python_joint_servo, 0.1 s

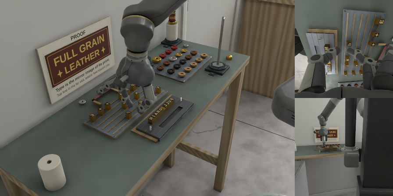R joints -39 33 13 98 -28 53 29, 464 433 68, 10 3 -99, 96 26 10, 20, tips 0 -23 176, 30 123 158, 0 20 178, -30 121 160. Torso joints 802. Base. Camera -170 885 631, 64 -51 -57, -64 -77 -3
arm.servo_j([-0.677, 0.580, 0.220, 1.705, -0.492, 0.930, 0.509])
arm.gripper.move(0.020)
arm.move_thumb(0.000, -0.023, 0.176)
arm.move_index(0.030, 0.123, 0.158)
arm.move_middle(0.000, 0.020, 0.178)
arm.move_ring(-0.030, 0.121, 0.160)
torso.move(0.802)
base.move(0.000, 0.000, 0.000)

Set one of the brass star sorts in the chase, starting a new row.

arm.servo_j([-0.647, 0.687, 0.218, 1.513, -0.507, 1.043, 0.401])
arm.move_thumb(0.000, -0.023, 0.175)
arm.move_index(0.030, 0.124, 0.158)
arm.move_ring(-0.030, 0.124, 0.157)
